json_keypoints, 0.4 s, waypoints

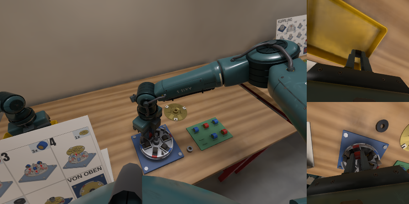R 424 -35 70, 0 0 -100, 71 -71 0, 17. L 477 389 43, 1 0 -100, 44 -90 0, 17. Base. Head -8 45. Camera 110 -11 565, 70 -10 -71, -14 -99 0
{"right": {"points": [423.6, -35.1, 190.0, 411.1, -21.8, 70.0, 437.0, -47.8, 70.0]}, "left": {"points": [476.0, 388.5, 162.8, 484.7, 372.4, 42.8, 468.7, 405.4, 42.8]}, "base": [0.0, 0.0, 0.000], "head": [-0.136, 0.789]}

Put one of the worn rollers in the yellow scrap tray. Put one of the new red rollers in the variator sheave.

{"right": {"points": [422.7, -35.7, 181.0, 416.1, -28.1, 61.0, 430.6, -42.6, 61.0]}, "left": {"points": [475.9, 388.6, 147.4, 481.4, 380.0, 27.4, 472.7, 398.0, 27.4]}, "base": [0.0, -0.2, 0.000]}
